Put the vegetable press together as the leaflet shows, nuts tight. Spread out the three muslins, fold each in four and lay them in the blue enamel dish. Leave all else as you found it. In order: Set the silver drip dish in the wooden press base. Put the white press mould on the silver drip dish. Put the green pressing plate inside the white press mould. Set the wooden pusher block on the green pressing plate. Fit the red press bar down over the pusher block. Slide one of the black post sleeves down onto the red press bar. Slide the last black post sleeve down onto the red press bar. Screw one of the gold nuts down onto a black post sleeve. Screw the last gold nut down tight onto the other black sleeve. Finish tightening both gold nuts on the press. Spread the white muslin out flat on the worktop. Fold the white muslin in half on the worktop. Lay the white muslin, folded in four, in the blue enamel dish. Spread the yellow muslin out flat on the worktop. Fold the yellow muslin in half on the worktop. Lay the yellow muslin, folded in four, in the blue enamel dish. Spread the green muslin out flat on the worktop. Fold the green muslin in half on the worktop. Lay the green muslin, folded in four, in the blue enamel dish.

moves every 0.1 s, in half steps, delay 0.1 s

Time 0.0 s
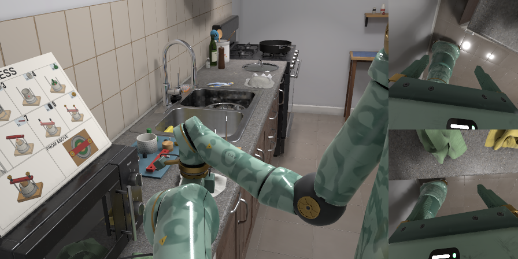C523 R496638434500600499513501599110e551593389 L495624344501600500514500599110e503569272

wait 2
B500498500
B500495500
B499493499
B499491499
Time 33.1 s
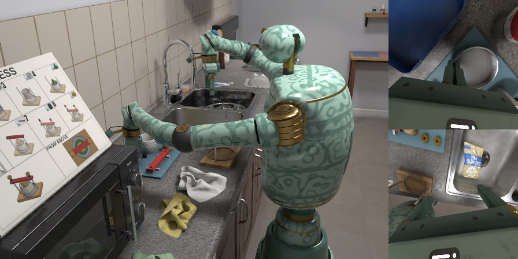C523 R512625652500600500487500599110e564594698 L429673575483598497479500598004e489624525

L512456497500522500500
L514468498500530500500
L514480498500536500500
L516488500500538500500
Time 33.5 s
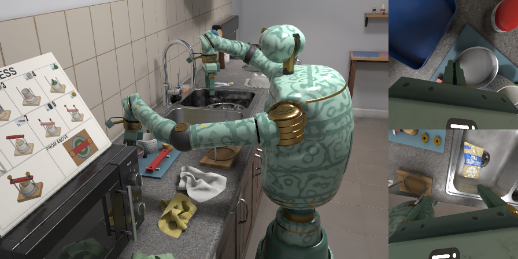C523 R512624652500600500487500599110e564594698 L431665574482598500499500600004e488621520

L516490500500538500500
L519492501500538500500
L519494501500536500500
L519496503499536498500
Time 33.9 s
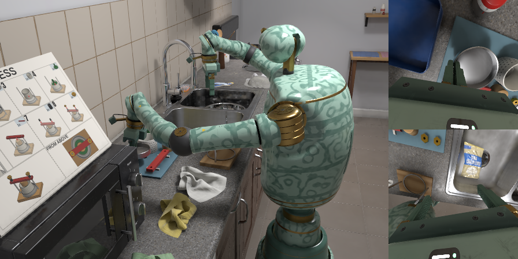C523 R512624652500600500487500599110e564594698 L435664574483598505527500596004e488623515

L521496503499536498500
L521496503500536500500
L519498503500536500500
L520498505500538500500
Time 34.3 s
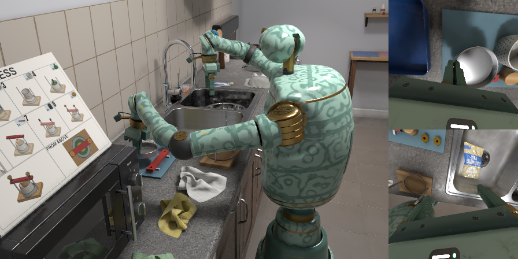C523 R512624652500600500487500599110e564594698 L439664575485598509552500585004e488625512

L521498509500538500500
L522498515500538500500
L523498519499536498500
L525498524501536498500
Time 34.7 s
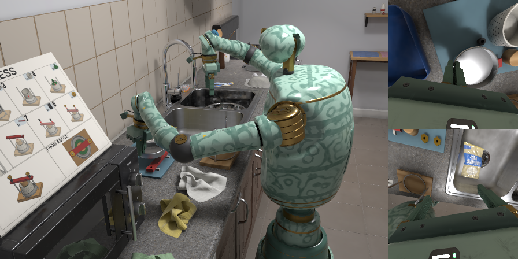C523 R512624652500600500487500599110e564594698 L443663577487598512571501570004e488626511

L526500528502536499500
L527500532500536500500
L528498536500538500500
L529496538500538500500
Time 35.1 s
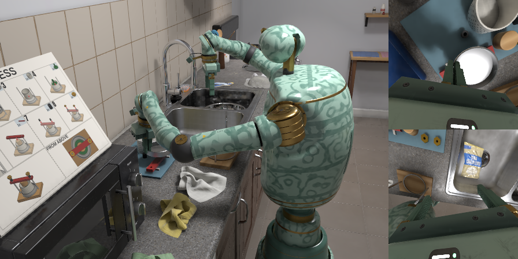C523 R512624652500600500487500599110e564594698 L448664584492598515588500548004e488627514

L530498538500538500500
L531498539500536500500
L533498541500536500500
L533498541500536500500
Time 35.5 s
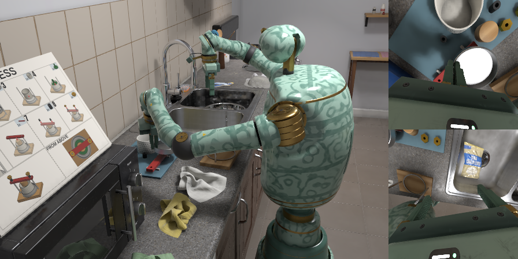C523 R512624652500600500487500599110e564594698 L455664592496598517598500522004e489628520

L535498540499538498500
L535498538499538498500
L535498538502536499500
L537500538502536499500
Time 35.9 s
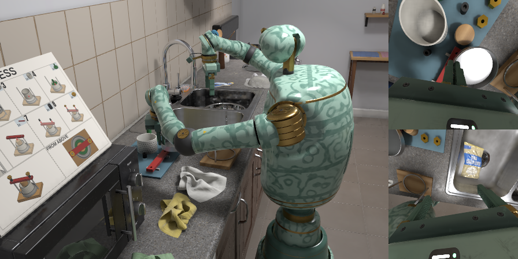C523 R512624652500600500487500599110e564594698 L462663601501599517600500494004e490628527

L541500537500538500500
L544500540500538500500
L547502546500536500500
L549504547500536500500
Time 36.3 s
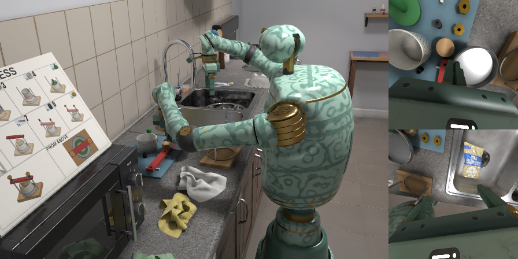C523 R512624652500600500487500599110e564594698 L472664611507598516593500463004e493629537

L552506542500536500500
L555506529500538500500
L559508513500536500500
L573510493499522498500e503526489
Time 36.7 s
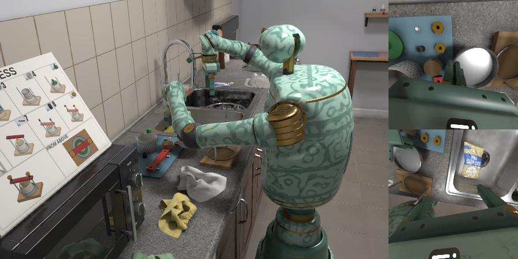C523 R512625652500600500487500599110e564594698 L482665617510598514582500442004e496630542

L585512476499508498500
L575512472
L558510477
L529504486
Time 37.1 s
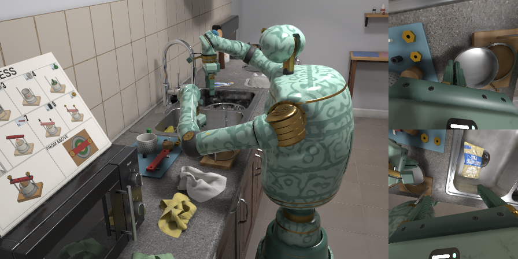C523 R512624652500600500487500599110e564594698 L497668613511598514577501437004e495635537

hold
hold
L502498499
hold
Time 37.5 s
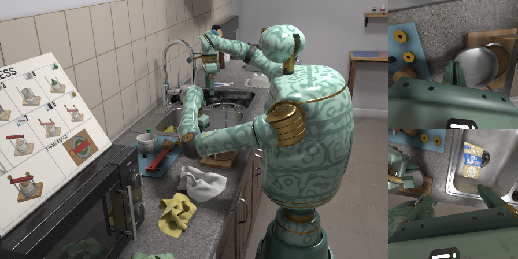C523 R512624652500600500487500599110e564594698 L500669612511598514577500437004e495636536

L509498496
L516500492
L528502487
L537502482
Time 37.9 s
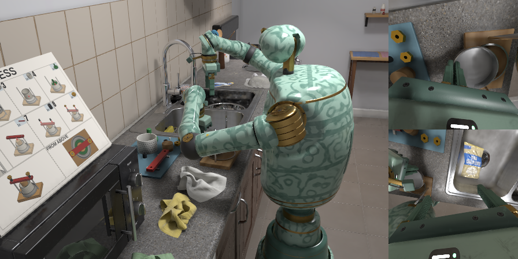C523 R512624652500600500487500599110e564594698 L502669611511598514578500437004e495636535

L538502480
L538502480e501510487
L531502484e502510491
L522502488
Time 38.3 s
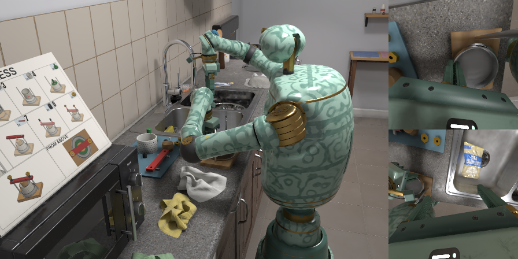C523 R512624652500600500487500599110e564594698 L510670607511598514577500437004e494637532

L513500495
L506498498
L502498499500502500500
hold
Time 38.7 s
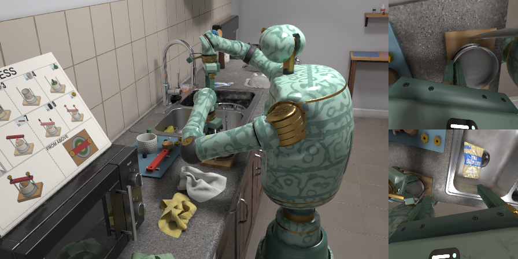C523 R512624652500600500487500599110e564594698 L512670606511598513577500437004e494638531

hold
L500498500
hold
L500500500
hold
L502502499
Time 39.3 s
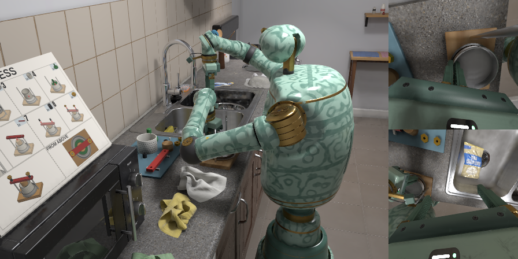C523 R512624652500600500487500599110e564594698 L512670606511598513577500436004e494638531

L502502499
L500504500
L500504500
hold
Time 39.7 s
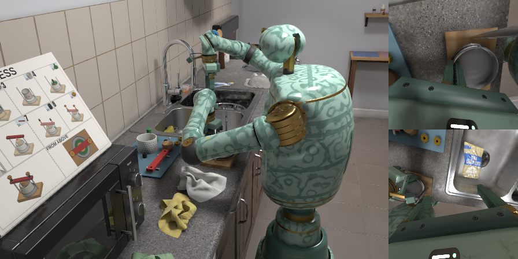C523 R512624652500600500487500599110e564594698 L512671606511598513577500436004e495638531

L501502498
L501502498
L502504499
L502504499
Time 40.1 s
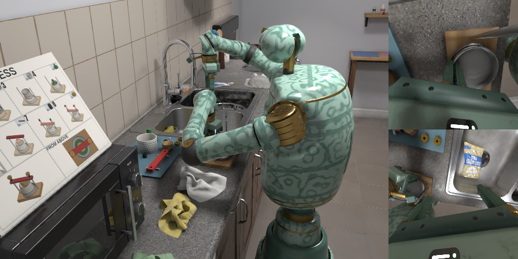C523 R512624652500600500487500599110e564594698 L512672606511598514577500436004e495639531

hold
L500502500
L500502500
L500504500
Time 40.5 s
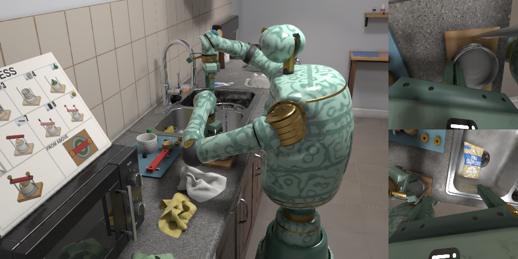C523 R512624652500600500487500599110e564594698 L512673606511598513577500436004e495640531

hold
L501502498
L501502498
L502504499
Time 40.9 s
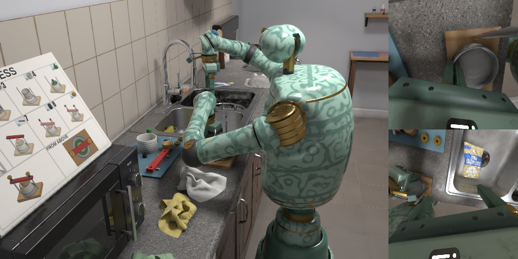C523 R512624652500600500487500599110e564594698 L512673606511598514577500436004e495640530

L502498499
hold
hold
hold
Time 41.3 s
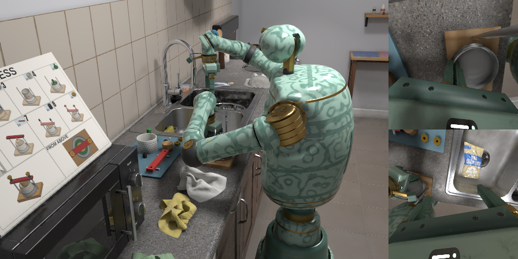C523 R512624652500600500487500599110e564594698 L512673606511598513577500436004e495640530

hold
hold
L500500500500500500518
hold
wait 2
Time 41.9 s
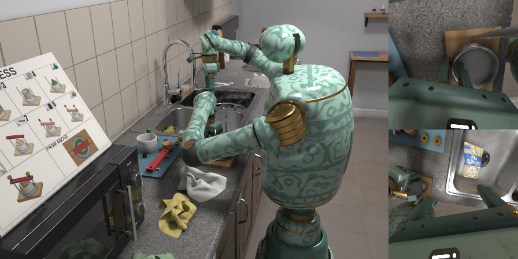C523 R512624652500600500487500599110e564594698 L512673606511598513577500436022e495640530

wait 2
L501476498
L498454499
L477440506
L451438511500498500503
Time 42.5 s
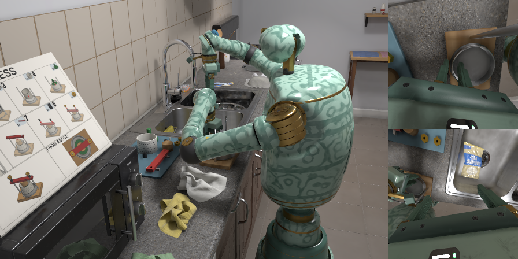C523 R512624652500600500487500599110e564594698 L512669606511598514577500436022e494636531

L427444513498496501500e491456513
L413456506496494501507
L408464487497490503500
L410470464495484505505
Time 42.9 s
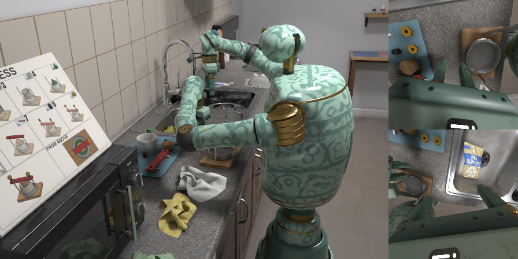C523 R512625652500600500487500599110e564594698 L497657608511599512579499438030e491626533

L417476443495482505500
L425478433495484505506
L430482423493484506500e489486441
L441488416493482504505
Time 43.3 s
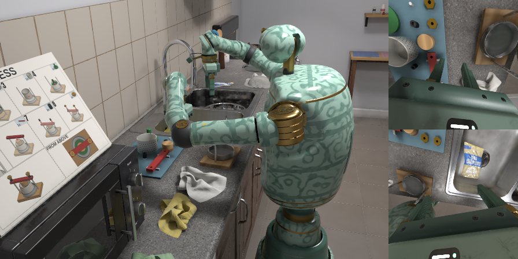C523 R512624652500600500487500599110e564594698 L479652598506599510585500448041e488620525

L449492408493484504500
L457494406493486504504
L458494403493486504500
L463496404494488502504e504496429
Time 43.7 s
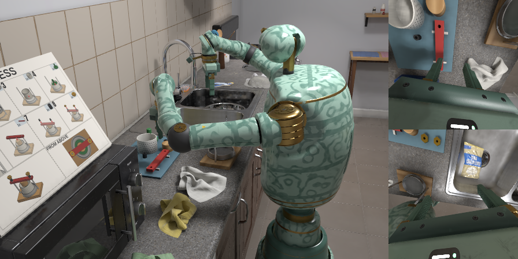C523 R512624652500600500487500599110e564594698 L468650579502600506591500458050e487617510

L464496400494488502500e508498428
L466498403494488502500e511494431
L473498422494490502500e511496447
L483498444496492501500e507498465
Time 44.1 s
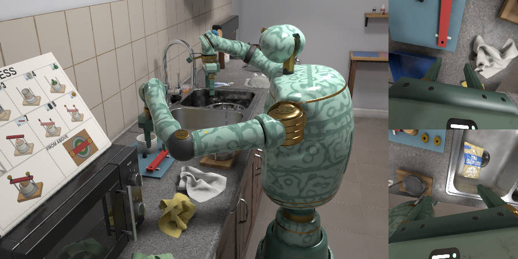C523 R512624652500600500487500599110e564594698 L459649556500600502595500468054e489616492

L490498470496496501500e505498480
L497498488498498501503e501498496
hold
L502500501
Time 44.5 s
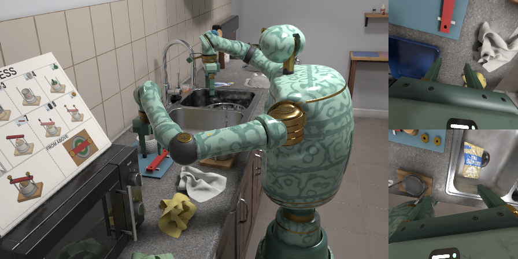C523 R512624652500600500487500599110e564594698 L457649550500600500595500470056e489616490

hold
hold
hold
R485502489
R463508479499500502500e471490483
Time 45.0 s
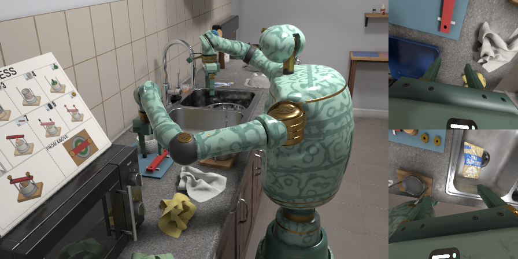C523 R512624652500600500487500599110e564594698 L457649550500600500595500470057e489616490

R441516466499500504500e453496477
R425520460500500506500e438512467
R420524455500500506500
R418528455500500508500
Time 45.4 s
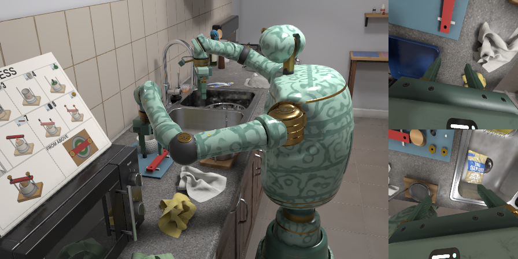C523 R501628645498600499487500599110e554594693 L457649550500600500595500470057e489616490

R418530455500500508500
R419532457500500508500
R419534457498500509500
R419536459498500509500
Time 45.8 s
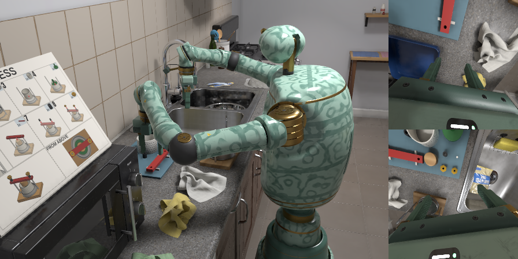C523 R484634636494600500487500599110e540599683 L457649551500600500595500470057e489616490

R420536461498500509500
R420538461e452542436
R420542463500500508500
R422548463500500508497
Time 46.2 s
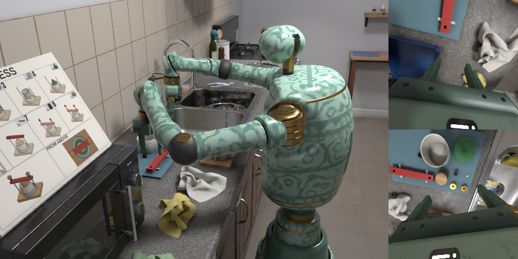C523 R466642627489599498487500599110e529606670 L457649551500600500595500470057e489616490

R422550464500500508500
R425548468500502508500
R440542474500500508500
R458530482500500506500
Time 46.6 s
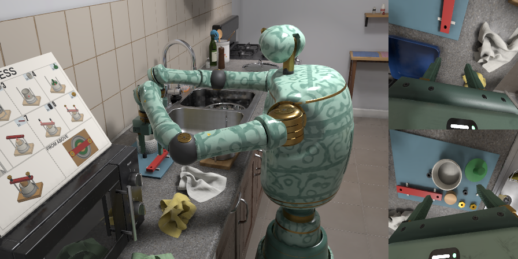C523 R450652620486599498487500599107e521613654 L457649551500600500595500470057e489616490

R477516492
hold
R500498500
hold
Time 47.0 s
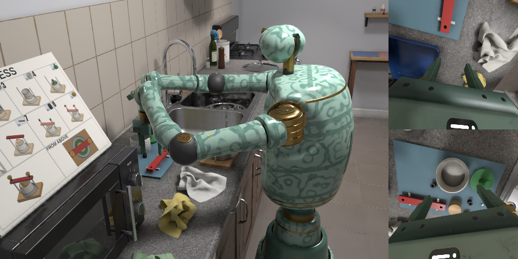C523 R444656617483599498487500599107e519615647 L457649550500600500595500470057e489616490

hold
hold
R492500500
R482500501
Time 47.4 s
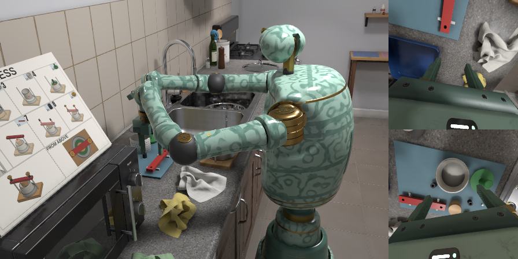C523 R444656617483599498487500599107e519615648 L457649550500600500595500470057e489616490

R473502499
R468508498
R471518499
R477528500
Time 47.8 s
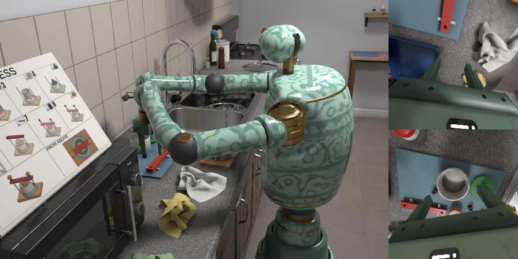C523 R438658617483599498487500599107e517613639 L457649550500600500595500470057e489616490

R486534502
R494536502501500502497
R498530501
R501522502
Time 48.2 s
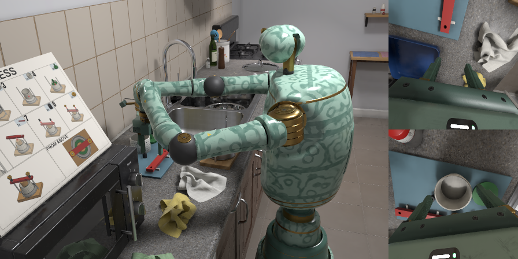C523 R435665617483598498487500599104e516613630 L457649550500600500595500470057e489616490

R502510499
R502502499
hold
hold
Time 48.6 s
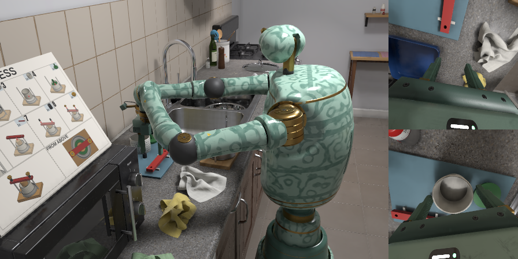C523 R435667617483598498487500599104e517615631 L457649550500600500595500470057e489616490

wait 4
R502498499
hold
hold
R502498499500500500495
hold
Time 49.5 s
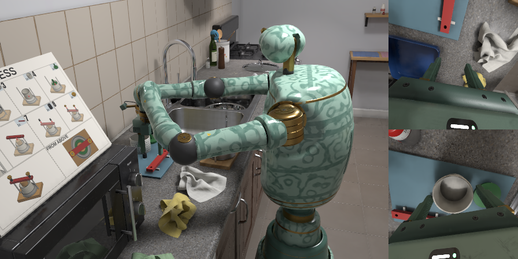C523 R435667617483598498487500599104e517615631 L457649550500600500595500470057e489616490

R502498499500500500495
hold
R501498502500500500495
hold
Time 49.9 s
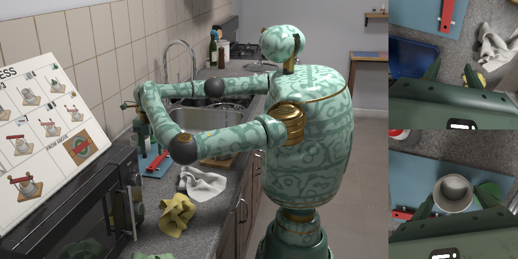C523 R435667617483598498487500599095e517615631 L457649550500600500595500470057e489616490

R502498499500500500495
hold
R500500500500500500495
hold
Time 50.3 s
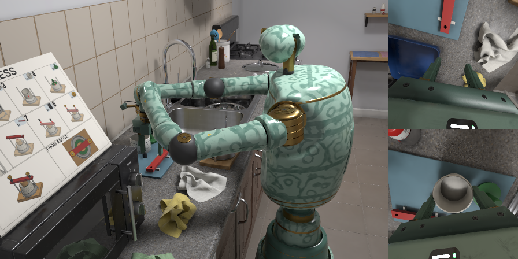C523 R435667617483598498487500599086e517615631 L457649550500600500595500470057e489616490

R502500499500500500495
R502500499500500500504
hold
hold
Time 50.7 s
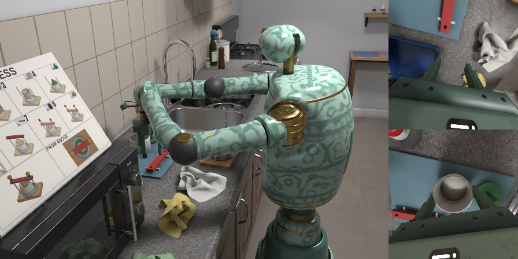C523 R435667617483598498487500599085e517615631 L457649551500600500595500470057e489616490

R504482499
R508462498
R521442494498496501500
R541436489498488501500
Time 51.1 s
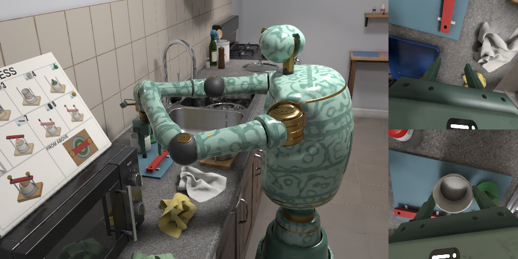C523 R436664617483598498487500599085e517614633 L457649550500600500595500470057e489616490

R562446490500482500500e519504590
R577462488500476500500
R586476488499474498500
R589484485499474496500
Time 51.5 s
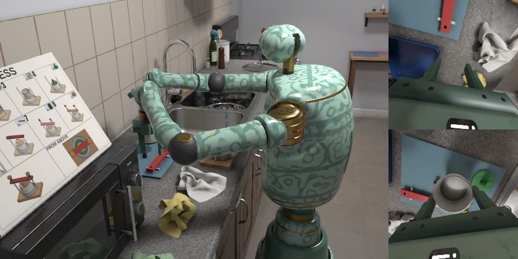C523 R447653615482598496475499597085e520615651 L457649551500600500595500470057e489616490

R591492484499474496500
R592496486499472498500
R590498489499472498500
R588500487499474498500
